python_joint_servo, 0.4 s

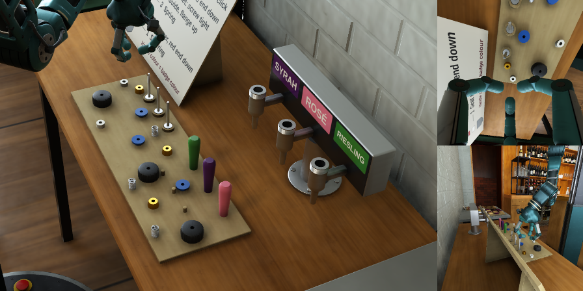R joints -88 16 91 -36 -87 -121, 162 417 106, 1 -1 -100, -91 -41 -1, 26, tips 0 -21 136, 19 11 136, -18 11 136. Torso joints 777. Base. Camera 709 -799 1010, -20 72 -66, 95 30 4
arm.servo_j([-1.530, 0.285, 1.584, -0.622, -1.525, -2.117])
arm.gripper.move(0.026)
arm.move_thumb(0.000, -0.021, 0.136)
arm.move_index(0.019, 0.011, 0.136)
arm.move_middle(-0.018, 0.011, 0.136)
torso.move(0.777)
base.move(0.000, 0.000, 0.000)

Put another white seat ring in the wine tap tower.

arm.servo_j([-1.582, 0.273, 1.393, -0.611, -1.323, -2.040])
arm.move_thumb(0.000, -0.020, 0.136)
base.move(0.000, 0.000, 0.001)
